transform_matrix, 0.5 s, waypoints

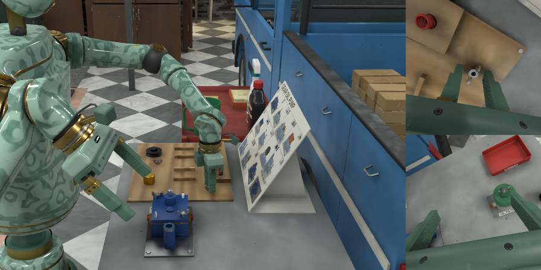R 352 -431 345, 68 -2 -73, -15 -98 -12, 110. L 510 155 19, 1 1 -100, 27 -96 -1, 31. Base. Camera 438 -1152 763, 3 91 -40, 100 -3 1
right matrix: 0.716 -0.153 0.681 0.352 -0.191 -0.981 -0.020 -0.431 0.671 -0.116 -0.732 0.345; gripper: 0.110
left matrix: 0.964 0.266 0.012 0.510 0.266 -0.964 0.010 0.155 0.014 -0.007 -1.000 0.019; gripper: 0.031
base: 0.000 0.000 0.000

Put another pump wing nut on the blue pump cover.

right matrix: 0.716 -0.152 0.681 0.352 -0.190 -0.982 -0.020 -0.431 0.672 -0.116 -0.732 0.345
left matrix: 0.963 0.270 0.015 0.510 0.270 -0.963 0.011 0.154 0.017 -0.007 -1.000 0.016; gripper: 0.000
